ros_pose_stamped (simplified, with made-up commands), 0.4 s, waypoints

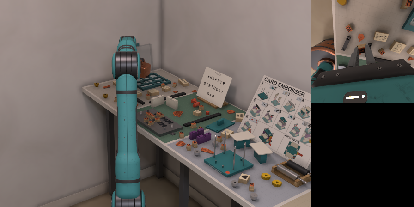R 650 438 904, 0 1 -100, 100 9 0, 19. Camera -1311 -1061 1904, 75 51 -41, 56 -83 0
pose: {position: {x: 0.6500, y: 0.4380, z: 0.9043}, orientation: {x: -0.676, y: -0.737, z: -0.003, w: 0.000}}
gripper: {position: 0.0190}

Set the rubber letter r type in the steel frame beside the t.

pose: {position: {x: 0.5665, y: 0.2686, z: 0.9048}, orientation: {x: -0.770, y: -0.638, z: -0.001, w: 0.000}}
gripper: {position: 0.0000}
